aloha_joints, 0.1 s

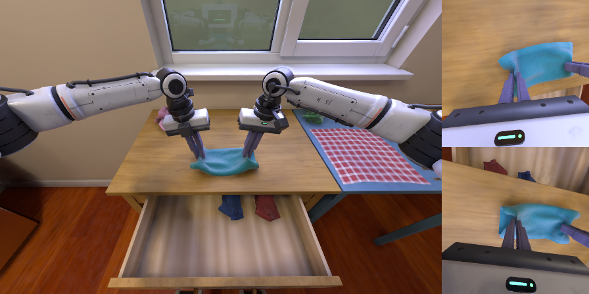R joints 85 28 -83 82 -89 86 -129, 527 -95 878, 0 18 -98, -4 98 18, 6. L joints 92 26 -93 82 98 -79 -123, 522 75 877, 0 -18 -98, 3 -98 18, 9. Torso joints 313. Base. Head 0 45. Camera 151 0 1285, 71 0 -71, 0 -100 0
[1.598, 0.448, -1.630, 1.425, 1.706, -1.383, -2.150, 0.07, 1.484, 0.486, -1.455, 1.423, -1.550, 1.493, -2.249, 0.04, 0.313, 0.000, 0.000, 0.000, -0.001, 0.785]

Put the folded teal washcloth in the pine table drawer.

[1.590, 0.429, -1.644, 1.408, 1.688, -1.386, -2.143, 0.04, 1.477, 0.465, -1.474, 1.402, -1.571, 1.491, -2.249, 0.06, 0.313, 0.000, 0.000, 0.000, -0.001, 0.786]
